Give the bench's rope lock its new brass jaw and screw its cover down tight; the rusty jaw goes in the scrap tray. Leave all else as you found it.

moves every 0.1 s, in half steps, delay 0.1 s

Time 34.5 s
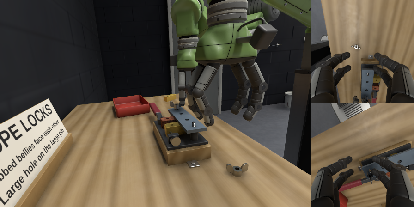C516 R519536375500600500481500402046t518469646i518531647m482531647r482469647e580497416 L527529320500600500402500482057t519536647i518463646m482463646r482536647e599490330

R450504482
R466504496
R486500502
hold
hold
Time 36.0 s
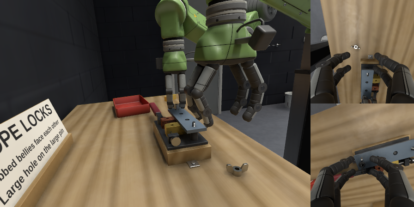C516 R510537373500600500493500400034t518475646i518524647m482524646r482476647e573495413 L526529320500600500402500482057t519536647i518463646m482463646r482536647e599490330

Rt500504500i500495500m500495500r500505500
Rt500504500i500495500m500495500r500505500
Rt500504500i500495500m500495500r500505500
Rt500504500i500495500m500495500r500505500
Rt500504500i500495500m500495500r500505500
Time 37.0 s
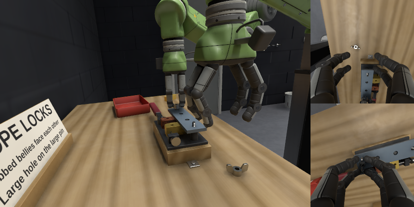C516 R510537373500600500493500400006t518487646i518510647m482510647r482491647e573495413 L526529320500600500402500482057t519536647i518463646m482463646r482536647e599490330

Rt500504500i500495500m500495500r500505500
R502496500t500504501i500495500m500500499r500501500
Rt500500499i500498499m500497499r500503499
R502494502t500513493i500480489m500478489r500522488
Rt500525485i500464474m500462475r500538474
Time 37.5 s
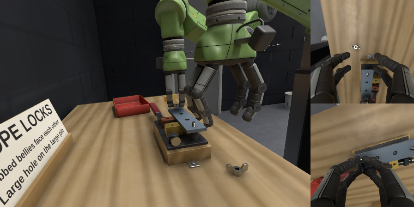C516 R510536373500600500493500400000t518491646i518506647m482508647r482493647e573495413 L526529320500600500402500482057t519536647i518463646m482463646r482536647e599490330

Rt500533478i500456462m500454461r500546460
Rt500531478m500455462r500546461
hold
R502496500t500530479r500545462 L502498504
R502488502 L498500512
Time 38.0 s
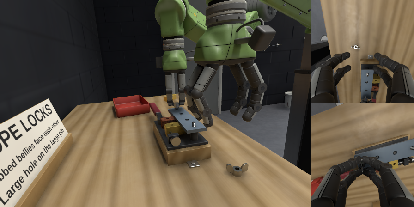C516 R511536373500600500493500400000t518493645i518506646m482507646r482494646e573494413 L526529320500600500402500482057t519536647i518463646m482463646r482536647e599490330

R504480506 L494500526
R510478530 L486498548
R518482558 L478498570
R526490584e518502520 L474498588e476492520
R530496598 L472498596
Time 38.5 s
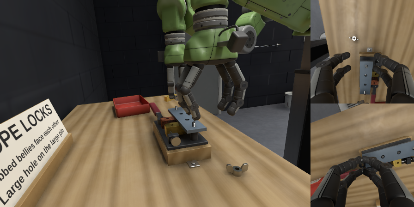C516 R513531381500600500493500400000t518493645i518506646m482507646r482494646e576494416 L522529331500600500402500482057t519536647i518463646m482463646r482536647e597490332

R532502602 L470498598
R530510598 L470500594
R524538576 L478520574502500502500
R518568550 L484540550
R510584524 L492548524
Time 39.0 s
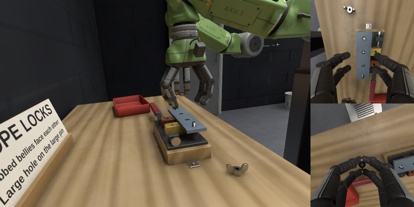C516 R520539405500600499493499400000t518493645i518506646m482507646r482494646e590500427 L515534355500600499402500482057t519536647i518463646m482463646r482537647e588490340

R502582506 L498544508
R502568498 L502534498
R504552498 L504520498
R504534500
R502520500 L504502500
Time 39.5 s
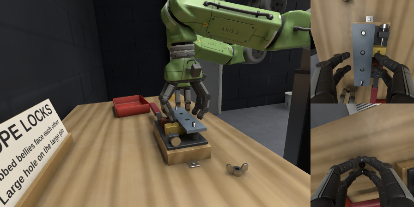C516 R520555406500600500492500400000t518493645i518506646m482507646r482494646e593504428 L514541356500600500402500482057t519536647i518463646m482463646r482536647e589493340

R502510500
hold
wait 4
R502500500t500523486i500464474m500463474r500537474 Lt500497500i500503500m500503500r500497500
Rt500508496i500486493m500486493r500514493 L502502500t500495500i500505500m500505500r500495500
Rt500499500i500500501m500500501r500500501 Lt500495500i500505500
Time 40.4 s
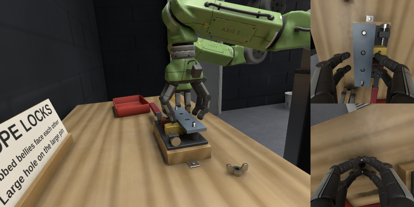C516 R520556406500600500492500400000t518493645i518506646m482507646r482494646e593505428 L514541356500600500402500482056t519536647i518464646m482464646r482536647e589493340

Rt500499500i500501500m500501500r500499500 Lt500495500i500505500m500505500r500495500
Rt500499500i500502500m500501500r500499500 Lt500498500i500505500m500505500r500495500
Rt500499499i500502499m500502499r500499499 Lt500501500i500505500m500505500r500495500
Rt500495500i500507499m500507499r500494499 Li500499500m500499500r500495500
R502498500t500487501i500515500m500514499r500485499 Li500499500m500499500r500499500
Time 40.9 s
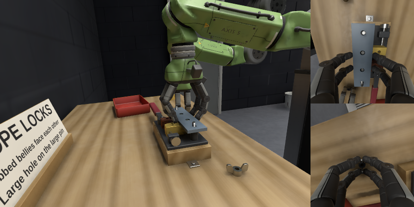C516 R520557406500600500492500400004t518489645i518509646m482510646r482491647e593505428 L514541356499600500402499482046t519532647i518470647m482470647r482532647e589493340

Rt500483501i500518501m500517500r500482500 Lt500485496i500520494m500520494r500480494
Rt500481501i500519501m500518501r500481501 Lt500471490i500539484m500539484r500461485
Rt500482500i500518500m500518500r500482500 Lt500463483i500550472m500550472r500450473
R502496500t500482500i500518500m500518500r500482500 L502498500
R502488500t500483500i500518500m500518500r500482500 L502490500
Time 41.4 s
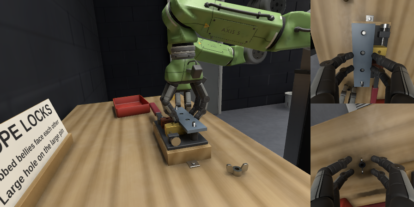C516 R520556406500600500493500400056t518462646i518535647m482535647r482465647e593504428 L514541356499600500402499482037t519526645i518473646m482473646r482527645e589493340

R502478500500498500500t500483500i500518500m500518500r500482500 L502488498t500470486i500545475m500545475
R500456500500490500500i500514500m500513500r500487500 L500476498t500469485i500543476m500543476
R502434498500476500500t500495500 L500462498
R502416498500458500500 L502446492
R502412496500444500500 L506440480t500467484i500542478m500542477r500452472
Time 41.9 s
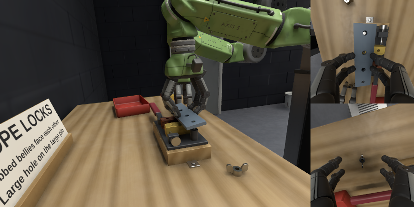C516 R520548406500600500501500400096t518443647i518556647m482555647r482445647e592503428 L515537356500600500402500482033t519525645i518476644m482476644r482528646e588492340

R498420484500436500500m500501500 L516454450
R492436466500430500500 L526476418
R484460446502426498500 L530490400
R480482430502424500500 L530496394
R476494424500424500500 L530498396
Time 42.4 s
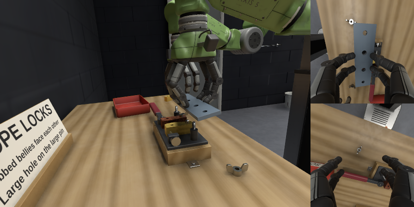C516 R517530397500600500561500421097t518443647i518557647m482556647r482444647e584492423 L520528338499600500402500482033t519525645i518476644m482477644r482528646e594488334

R476498426498424500500 L530498398
R478498426498424500500 L530498406
R478500426498426502500 L528498414
R476500422498430502500 L524498428m500542479r500451471
R476508424498434502500 L518498444
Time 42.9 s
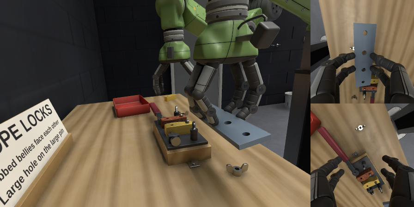C516 R511529377500600500597500478097t518443647i518557647m482556647r482444647e573488414 L527528313500600501402500482033t519525645i518476644m482477644r482528646e599488328

R482530440498442502500 L512500464
R488554462498454502500 L506502482
R496560482498472500500 L504502496
R500554498
R502538504498498502500
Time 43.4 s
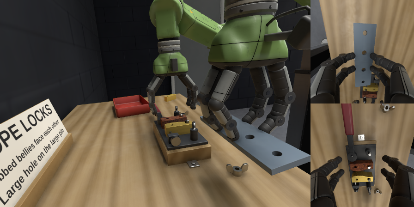C516 R507540365501600500598499518097t518443647i518557647m482556647r482444647e569490409 L528529306500600500402500482033t519525645i518476644m482477644r482528646e600488327

R504524504
R502510502 Lt500467483i500541479r500451470
R502504502
hold
R502500502
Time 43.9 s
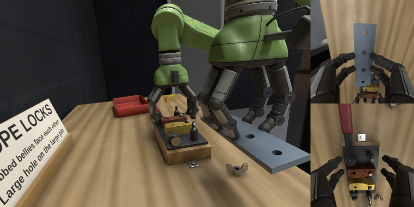C516 R507545365500600500598500518097t518443647i518557647m482556647r482444647e570491409 L529529306500600500402500482033t519525645i518476644m482476644r482528646e600488327

hold
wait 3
Rm500491500r500508500
Rm500479501r500521501
Rm500484502r500517502
Rm500480499r500521499
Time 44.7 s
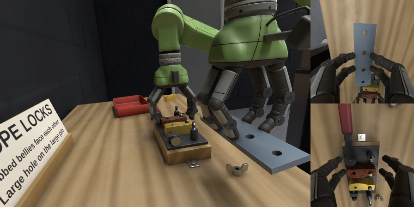C516 R507545365500600500598500518097t518443647i518557647m482543648r482455648e570491410 L529529306500600500402500482033t519525645i518476644m482476644r482528646e600488327

Rm500480497r500521498 Li500541480m500541479r500451469
hold
Rm500481498
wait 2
R502488502
R502478502
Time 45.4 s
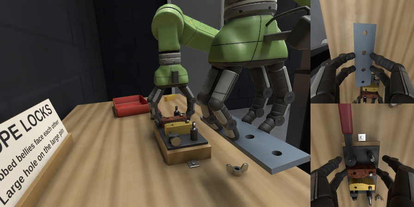C516 R507545365500600500598500518097t518443647i518557647m482540648r482456648e570492410 L529529306500600500402500482033t519525645i518476644m482476645r482528646e600488327

R502468502
R504462502
R502450502500500500500
R500446508500504500500
R486448532500514500500
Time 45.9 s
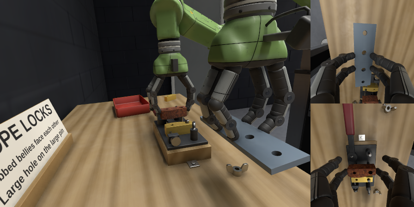C516 R507535366500600500599500517097t518443647i518557647m482540648r482456648e569488409 L529529306500600500402500482033t519525645i518476644m482476645r482528646e600488327

R472458560500524500500
R460474580500532500500
R456488590500538500500
R456496594500544498500
R456496592500546500500 Lt500466482i500541481m500541480r500451468
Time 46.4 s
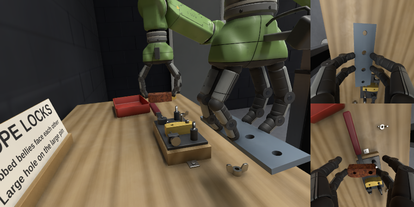C516 R498529383500600500600500492097t518443647i518557647m482540648r482456648e567486414 L529529306500600500402500482033t519525645i518476644m482476645r482528646e600488327

R458496590500548500500
R460496588500550502500
R460496586502550502500
R458496586502550502500
R458496588500552500500
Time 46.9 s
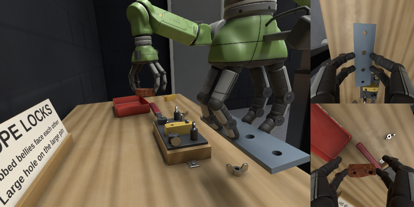C516 R485529409500600500584500445097t518443647i518557647m482540648r482456648e559486422 L529529306500600500402500482033t519525645i518476645m482476645r482528646e600488327

R458496588500552500500
R458496588500548502500
R458496588502546502500
R460496590502546502500
R458496588500542502500
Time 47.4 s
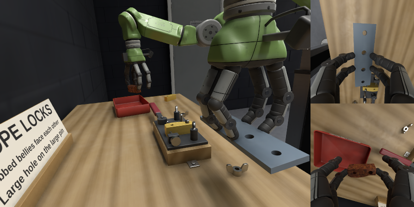C516 R473530432501600500551499414097t518443647i518557647m482540648r482456648e549483431 L528529306500600500402500482033t519525645i518476645m482476645r482527646e600488327

R462510580500536502500
R468524566500530502500
R484540538502520502500
R496546514502510502500
R504536500
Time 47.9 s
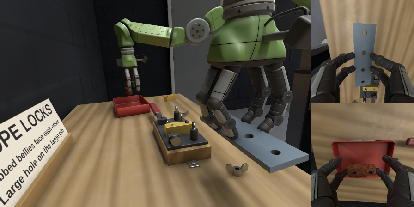C516 R466538446501600500530499405097t518443647i518557647m482540648r482456648e542482437 L528529307500600500402500482033t519525645i518476645m482476645r482527646e600488327

R504518496
R504508496
hold
R502498500500500502500
hold
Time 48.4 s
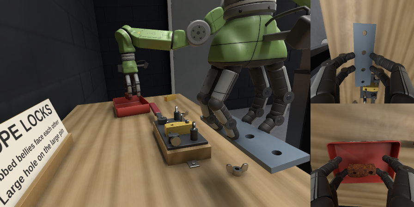C516 R466541446500600500530500405097t518443647i518557647m482540648r482456648e543483437 L529529306500600500402500482033t519525645i518476645m482476645r482527646e600488327

hold
hold
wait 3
R504494498
hold
hold
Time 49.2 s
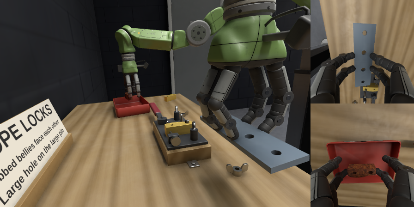C516 R466542446500600500530500405097t518443647i518557647m482540648r482456648e543483437 L528529306500600500402500482033t519525645i518476645m482476645r482527646e600488327

hold
R504504500
R504516500
R504530498
R502538500
R504538500
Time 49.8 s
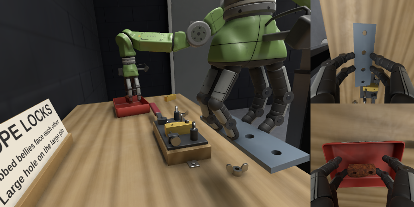C516 R466548446500600500530500405097t518443647i518557647m482540648r482456648e543484437 L528529306500600500402500482033t519525645i518476645m482476645r482527646e600488327

R504528500
R504518498
R502510498 Lm500542480r500451467
hold
hold
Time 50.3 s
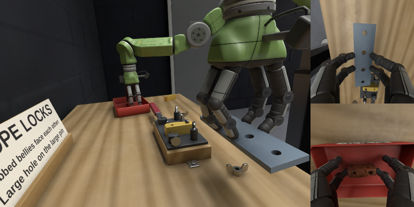C516 R466554446500600500530500405097t518443647i518557647m482540648r482456648e543484437 L529529306500600500402500482033t519524645i518475645m482475645r482527646e600488327

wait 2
Rm500517499r500486500
Rm500521498r500482498
R504498500m500521498r500479497
R504502500m500511498r500491498
Rm500500499r500502500
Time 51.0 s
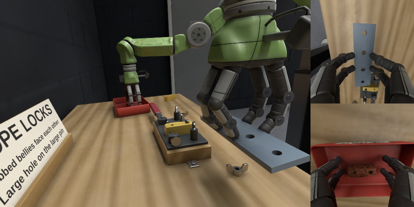C516 R466553446500600500530500405097t518443647i518557647m482560647r482438647e543484437 L529529306500600500402500482033t519524645i518475645m482475646r482527646e600488327

Rm500496500r500506500
Rm500495500r500506500
hold
hold
hold
R504484500
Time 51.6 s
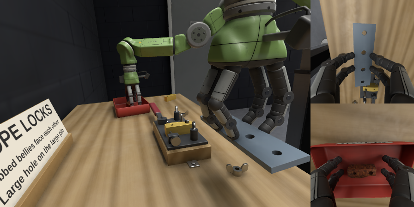C516 R466554446500600500530500405097t518443647i518557647m482556646r482444647e543484437 L529529306500600500402500482033t519524645i518475645m482475646r482527646e600488327

R504466500500502500500
R506438502500514500500
R516422506500526500500
R542436520500538500500
R572464536500548498500
